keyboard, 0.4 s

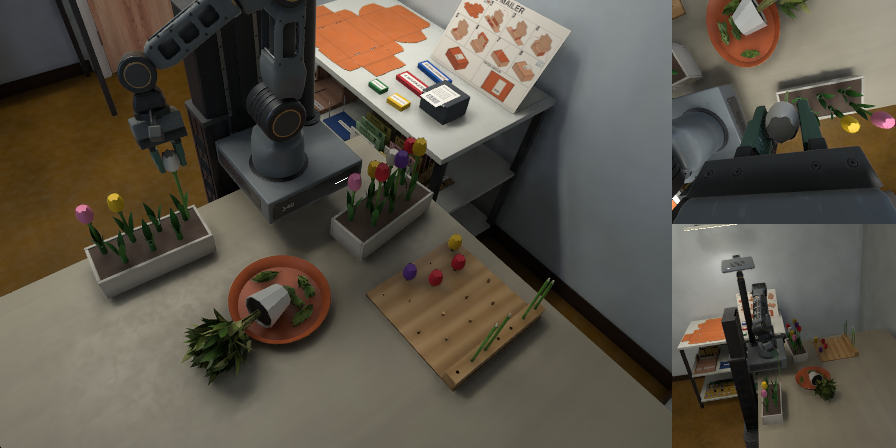R -312 709 744, 20 92 -32, -85 1 -52, 34. Base. Camera 1058, 4 77 64, 100 -5 0

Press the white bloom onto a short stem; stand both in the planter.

> a77 w35 e4 x6
